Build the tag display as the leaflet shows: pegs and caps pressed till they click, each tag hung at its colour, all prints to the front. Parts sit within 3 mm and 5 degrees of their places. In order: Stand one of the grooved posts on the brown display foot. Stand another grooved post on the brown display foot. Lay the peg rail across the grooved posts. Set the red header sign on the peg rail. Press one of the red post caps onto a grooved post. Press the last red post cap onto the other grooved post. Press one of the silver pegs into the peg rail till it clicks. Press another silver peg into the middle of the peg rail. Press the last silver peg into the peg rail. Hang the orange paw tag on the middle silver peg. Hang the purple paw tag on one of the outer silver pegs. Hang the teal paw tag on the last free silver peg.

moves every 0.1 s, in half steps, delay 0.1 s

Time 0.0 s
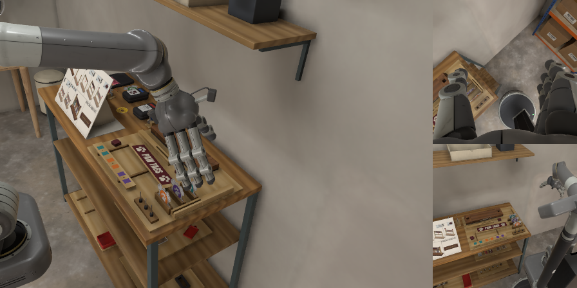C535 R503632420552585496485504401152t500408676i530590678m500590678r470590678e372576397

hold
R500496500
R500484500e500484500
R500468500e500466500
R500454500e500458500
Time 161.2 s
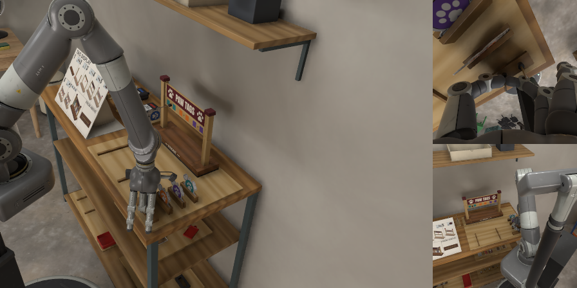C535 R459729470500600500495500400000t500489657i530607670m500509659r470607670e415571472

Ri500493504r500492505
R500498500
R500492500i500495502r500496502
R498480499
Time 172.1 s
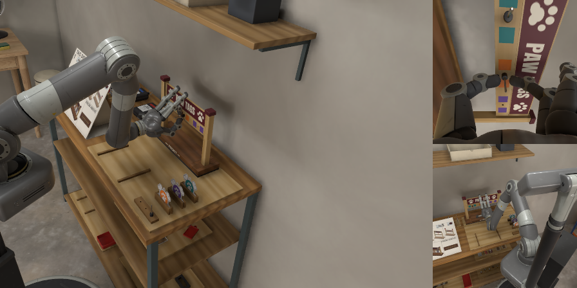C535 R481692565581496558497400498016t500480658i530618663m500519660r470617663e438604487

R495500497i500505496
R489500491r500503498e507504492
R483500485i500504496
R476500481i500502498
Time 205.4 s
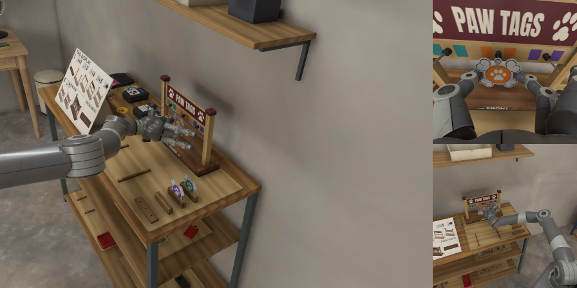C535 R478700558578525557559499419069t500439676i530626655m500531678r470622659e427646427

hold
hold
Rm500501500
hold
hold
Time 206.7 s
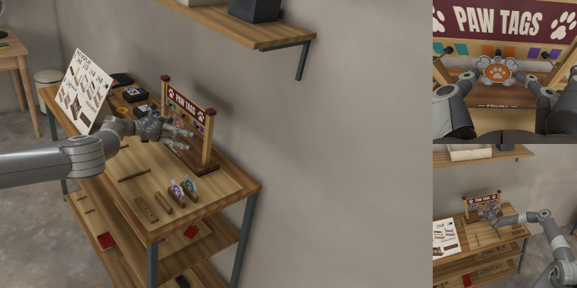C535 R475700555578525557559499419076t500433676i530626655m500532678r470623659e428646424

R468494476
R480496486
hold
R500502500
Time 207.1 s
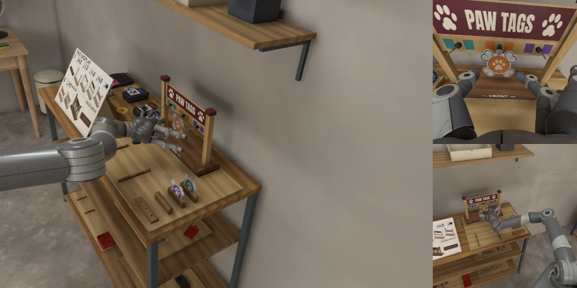C535 R469699551578525557559499419076t500433676i530626655m500533678r470623659e429645421

hold
Rt500502500m500498500
hold
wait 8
R498496487
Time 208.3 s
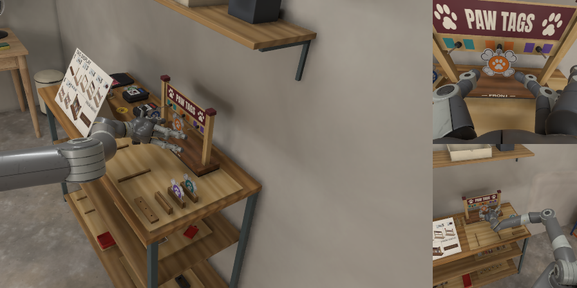C535 R470700551578525557559499419073t500435676i530626655m500531678r470623659e429645421

R496492472
R493488449e513488452
R491488429e516488430
R496490409e516482416
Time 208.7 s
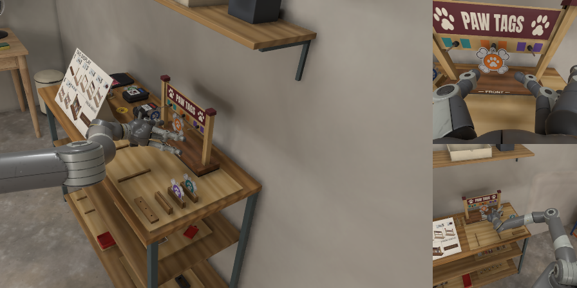C535 R468698541578525557559499419073t500435676i530626655m500531678r470623659e431643411

R500494395e513482405
R502502389e508482397
R504510388499500502500e503486394
R506516389
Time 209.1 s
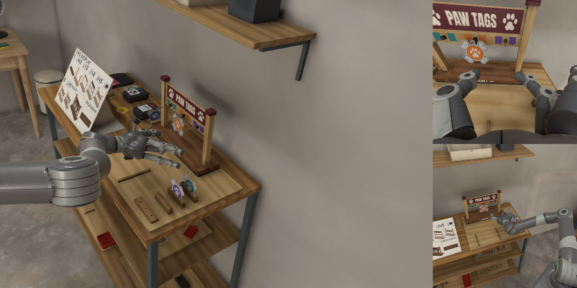C535 R468698517578526557559499420073t500435676i530626655m500531678r470623659e433639390

R508522390
R510532394499502502500
R513536398
R515544402
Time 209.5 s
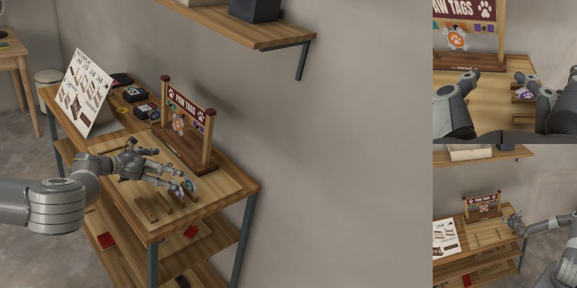C535 R470704494578527557559499419073t500435676i530626655m500531678r470623659e430638369

R516552407499500502500
R518554424498502503500
R516550442
R514540462
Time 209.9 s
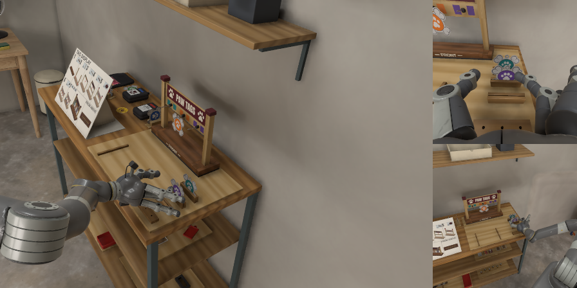C535 R474715477578528556558499419073t500435676i530626655m500531678r470623659e426640356

R511528478
R507514492
hold
hold
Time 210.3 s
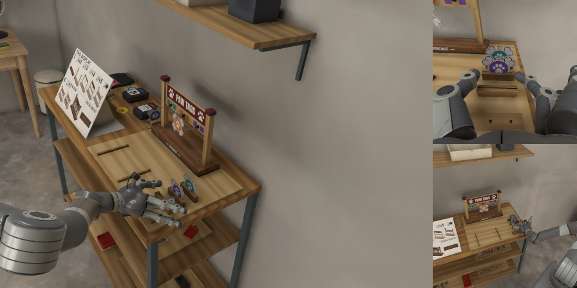C535 R475719474578528556558499419073t500435676i530626655m500531678r470623659e426642355

hold
R504504505
R509508508499500502500
R516512512
R523514516
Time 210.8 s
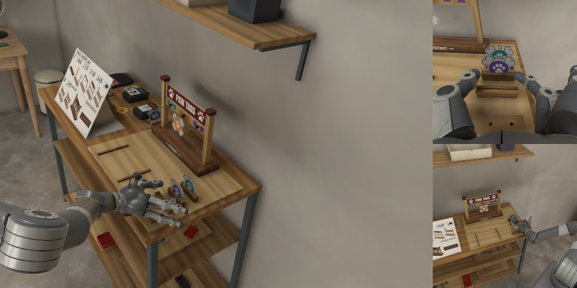C535 R477721475578529556558500419073t500435676i530626655m500531678r470623659e427643357

R527518521
R527516521
R523512516498500499500
R518508513
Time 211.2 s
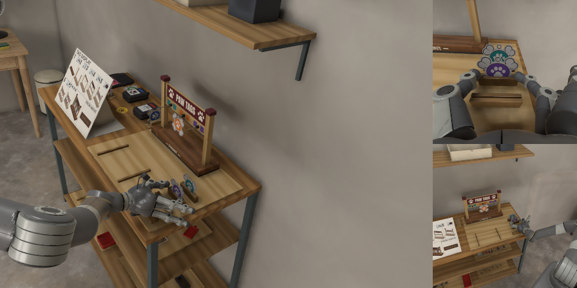C535 R483724480578529555558499419073t500435676i530626655m500531678r470623659e429645362

R511504509
R507502504
hold
hold
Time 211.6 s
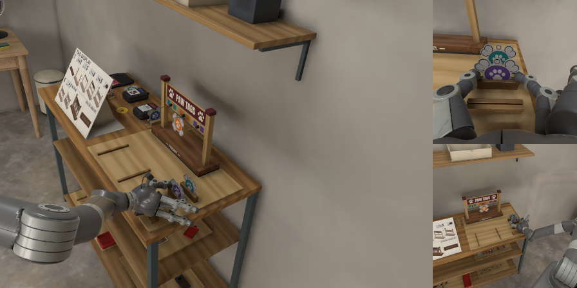C535 R485725481578529555558499419072t500435676i530626655m500531678r470623659e429646363

Rt500504500m500496500
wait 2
Rt500502500
Rt500504499m500498500
Rt500505499m500497500
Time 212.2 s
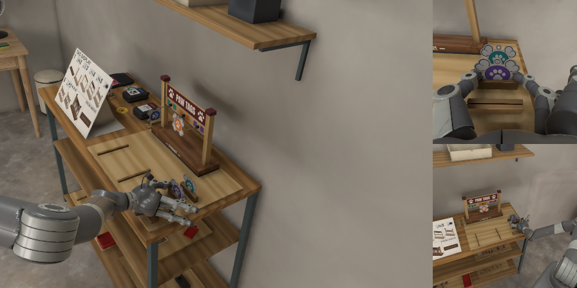C535 R485725481578529555558499419066t500439676i530626655m500528678r470623659e429646363

Rm500496499
Rt500504499m500495499
Rt500503500m500494498
Rt500501500m500493497
hold
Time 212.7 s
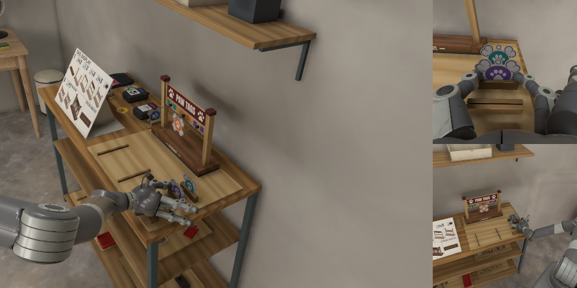C535 R485725481578529555558499419064t500440675i530626655m500527678r470623659e429646363

hold
R500494500
R500488500
R500476500
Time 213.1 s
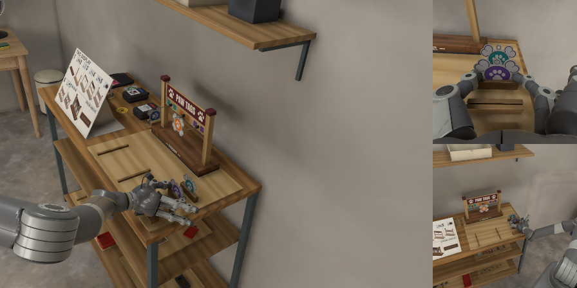C535 R485724481578529555558499419064t500439675i530626655m500526677r470623659e429645363

R498462499
R499446502
R498434508
R495426523e495448509
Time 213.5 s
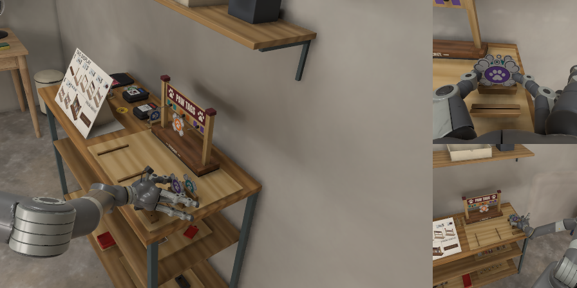C535 R485714481578529555558499419064t500439675i530626655m500526677r470623659e428636362

R493424538e497448517
R491428562
R492436584
R495456602
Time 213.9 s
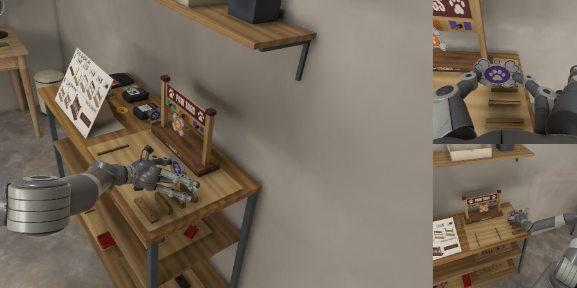C535 R483698492578529556558499419064t500439675i530626655m500526677r470623658e429626371

R497474610501498498500
R502494613
R507512609501498498500
R511524598e508544584
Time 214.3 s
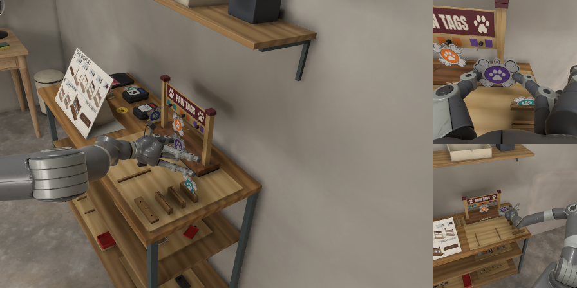C535 R483694516578528556559499419064t500439675i530626655m500526677r470623658e431628393

R514528578501498498500
R513524552
R511516532
R506508513
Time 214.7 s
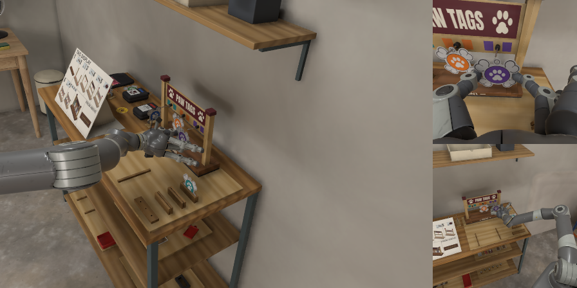C535 R486699531577528557560499420064t500439675i530626655m500526677r470623658e432635405

hold
R501502498
hold
hold
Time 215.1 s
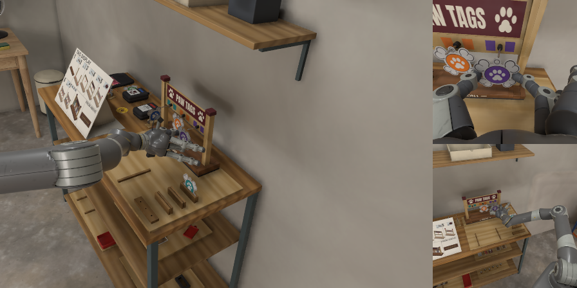C535 R486700532577527557560499420064t500439675i530626655m500526677r470623658e432636405

R504500500
R508500502503500499500
R512500507
R514500508
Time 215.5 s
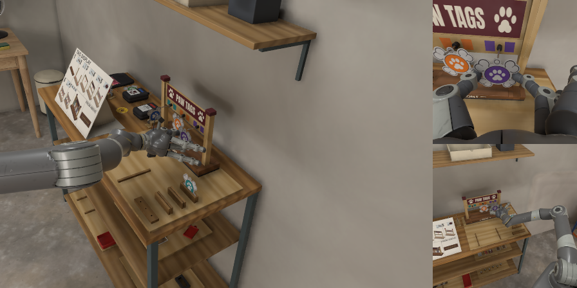C535 R488700533577527558560499420064t500439675i530626655m500526677r470623658e432637406

R513500510500498500500
R513500510
R513500510
R513500510
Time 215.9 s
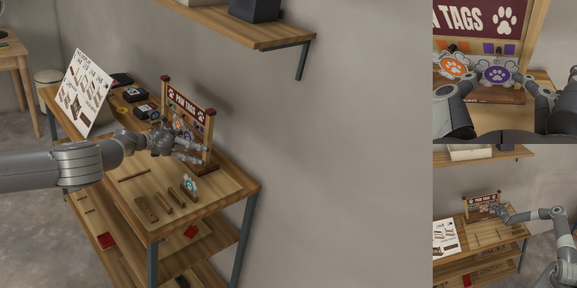C535 R491700535577527558561499420064t500439675i530626655m500525677r470623658e431637407

R513500510
R511500509
R509500508
R506500506
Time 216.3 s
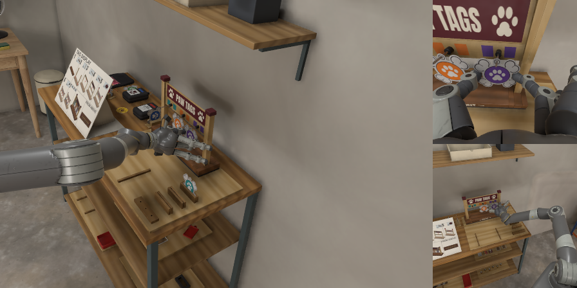C535 R493700537577527558561499420064t500439675i530626655m500525677r470623658e431637410

hold
hold
hold
Rt500501502m500507500
Rm500511500
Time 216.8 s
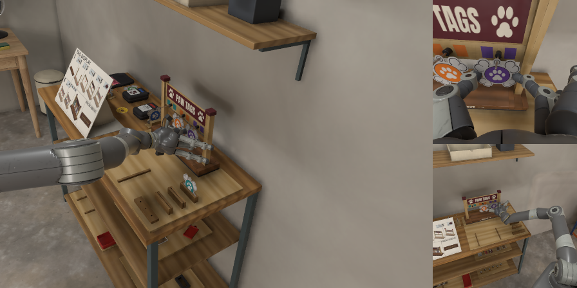C535 R494700538577527558561499420064t500439675i530626655m500526677r470623658e431637410

Rt500503503m500512500
Rm500504500
Rt500501500m500497500
Rt500499499m500494500
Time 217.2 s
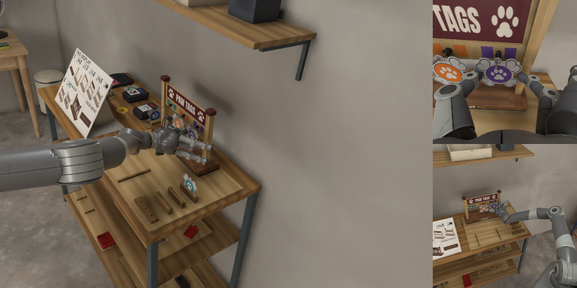C535 R494700538577527558561499420073t500440678i530626655m500536677r470623658e431637410

Rt500498498m500494500
Rt500498496
Rt500499498
hold
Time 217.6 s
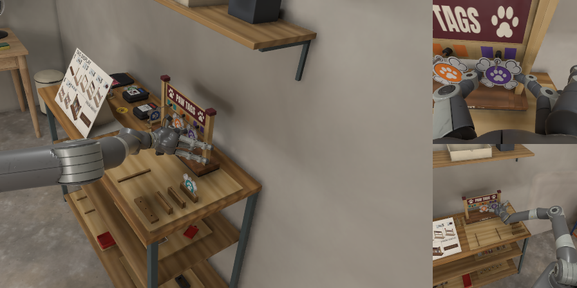C535 R494700538577527558561499420068t500439675i530626655m500530677r470623658e431637410

Rt500500501
Rm500501501
hold
Rt500497501m500503501
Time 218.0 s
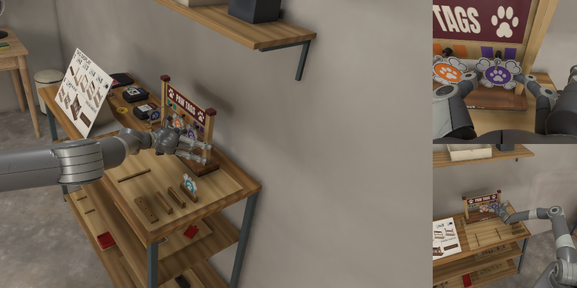C535 R494700538577527558561499420068t500439675i530626655m500530678r470623658e431637410

Rt500495500
hold
Rt500497500
hold
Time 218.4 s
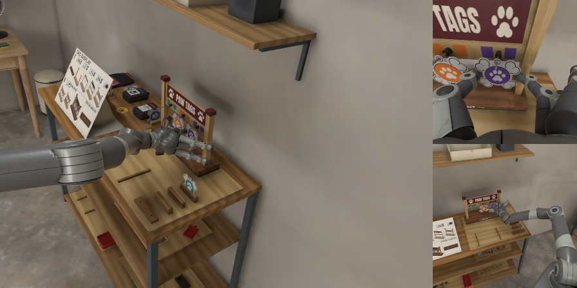C535 R494700538577527558561499420075t500434676i530626655m500532678r470623658e431637410

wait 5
R497500498
R492500493
R480498483
R468498476
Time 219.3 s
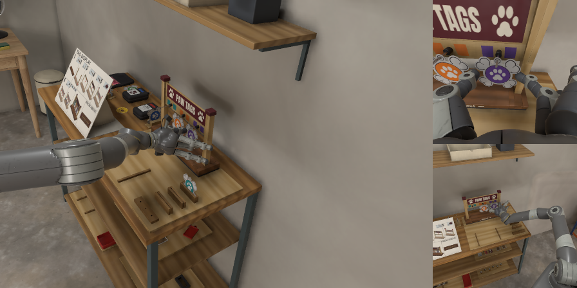C535 R493700537577527558561499420076t500433676i530626655m500532678r470623658e431637408

R464496471
R466496475
R480498486
hold
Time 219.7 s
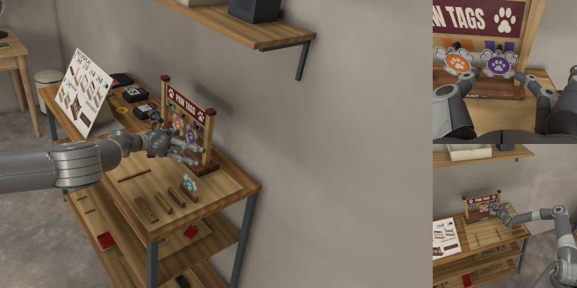C535 R485700531577527558561499420076t500433676i530626655m500532678r470623658e432635403

hold
hold
hold
R496494488e501498487
R492490474e502494473
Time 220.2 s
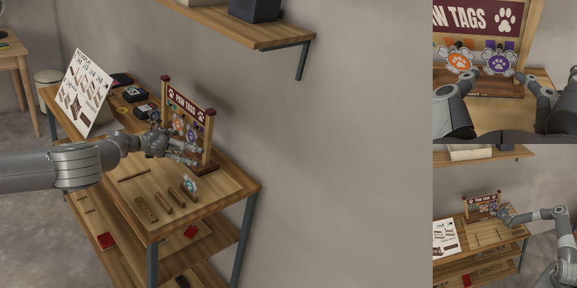C535 R485700531577527558561499420076t500433676i530626655m500532678r470623658e432635402

R491488453499500502500e502486454
R489488433498502503500
R492494413498502503500
R494504401497502505500
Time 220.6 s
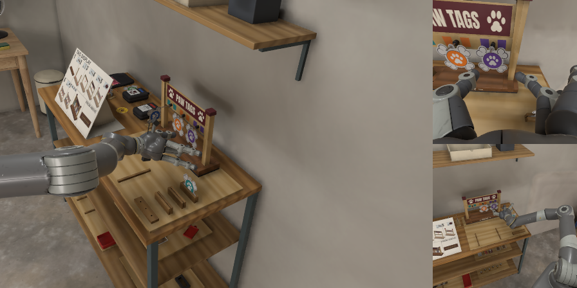C535 R483697519577528557560500420076t500433676i530626655m500532678r470624658e432630390

R500520395497502505500
R503534399497502505500
R506550408495500504500
R512560418495500504500
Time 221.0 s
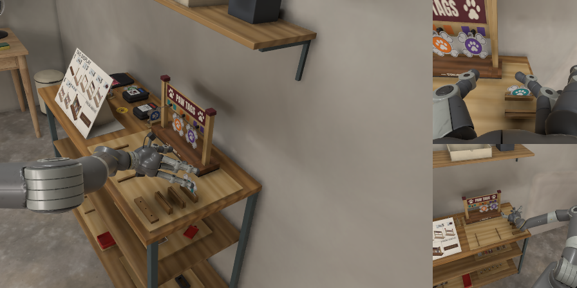C535 R483702497576532556559500419076t500433676i530626655m500532678r470624658e429628373

R514564434498502503500e496534453
R515558453498502503500e498540461
R512544472e500532481
R509530485e501520491
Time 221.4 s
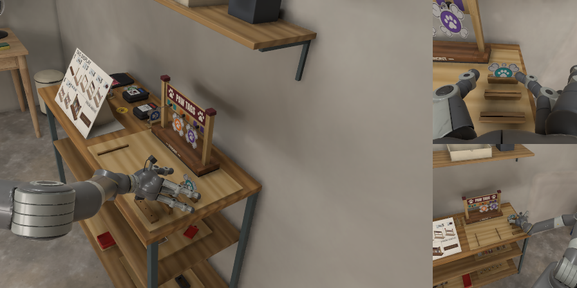C535 R486715484576536555559499419076t500433676i530626655m500532678r470624658e429635365

R505516496e502510501
R503504499
hold
hold
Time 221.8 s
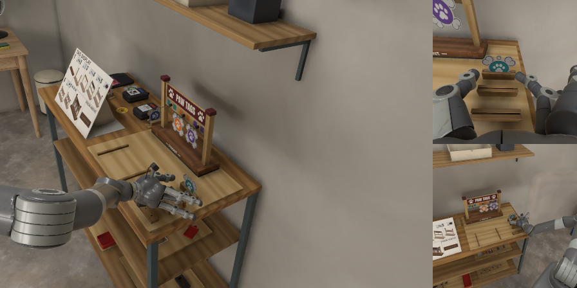C535 R487719483576536554558499419076t500433676i530626655m500532678r470624658e429637365

R503504502
R509508508
R515512514
R523516516
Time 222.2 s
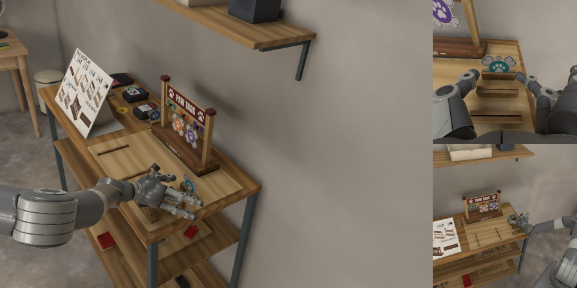C535 R489720484576536554558499419076t500433676i530626655m500532678r470624658e429638366

R526518518
R528518519
R523514516
R515508514
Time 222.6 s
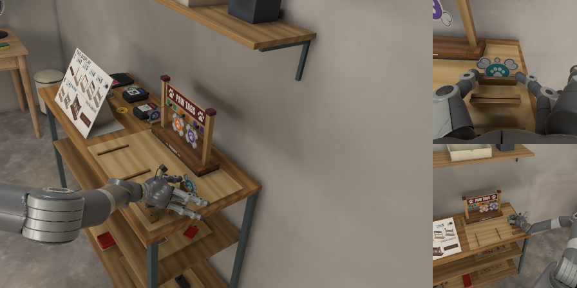C535 R494724488576536554559499419076t500433676i530626655m500532678r470624658e431641371

R509504508
R505502503
R502500501
hold
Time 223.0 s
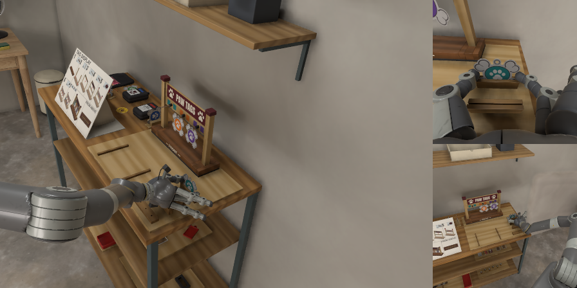C535 R496725489576536554558499419076t500433676i530626655m500532678r470624658e431642373

hold
Rt500506500m500494500
hold
R500500500
hold
Rt500502500m500498500
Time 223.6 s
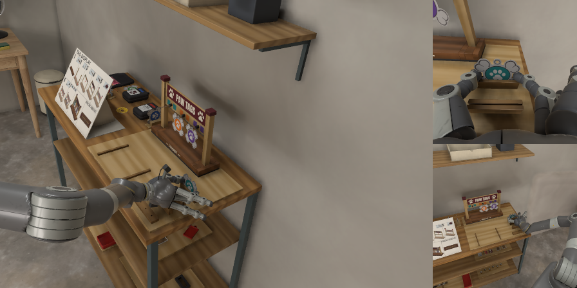C535 R496725489576536554558499419065t500439676i530626655m500527678r470624658e431642373

Rt500503500m500497499
Rt500504500m500496499
Rt500505500
Rm500495499
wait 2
R500496500
R500488500
R500476500
